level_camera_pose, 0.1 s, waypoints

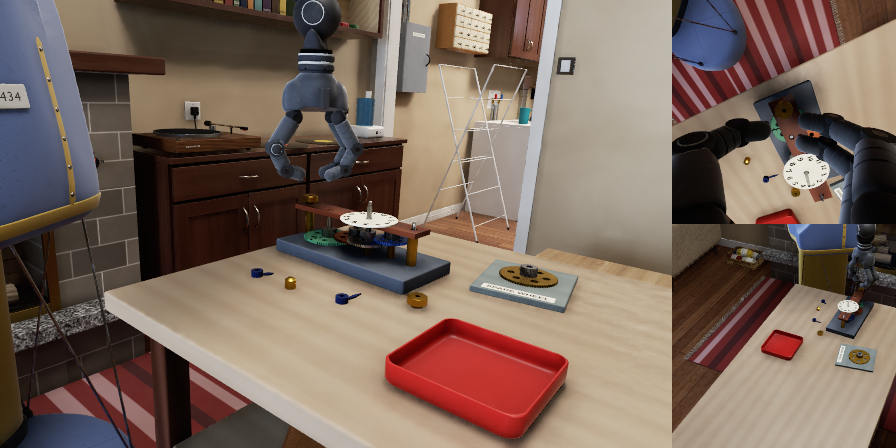R -32 151 868, 1 100 0, 93 -1 37, 30, tips 0 -27 159, 15 25 160, -15 25 160. Camera 278, 1 26 97, 100 -4 0
R492538467501600500593499537030t500500500i500500500m500500500

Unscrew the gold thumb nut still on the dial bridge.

R490540471501600501598499518030i500501500
